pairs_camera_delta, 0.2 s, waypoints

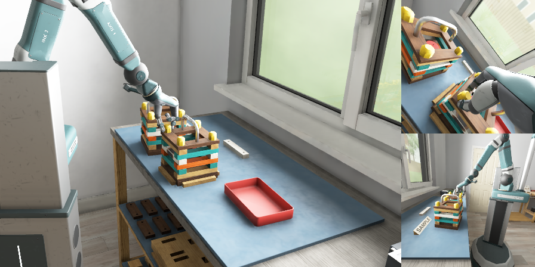R -115 -22 1457, 3 94 33, 79 -22 57, 10, tips 16 30 125, 15 64 125, 7 44 72. Base. Camera 714, 3 -92 -38

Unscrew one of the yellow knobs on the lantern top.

position x=-1 y=-2 z=+2 rotation rx=-10.5 ry=-15.5 rz=-19.5 grip=-10 thumb thumb_x=-1 thumb_y=-2 thumb_z=+1 index index_x=+0 index_y=+2 index_z=+1 middle middle_x=+0 middle_y=+0 middle_z=+1 | base forward=-1 left=+0 turn_left=+0.0
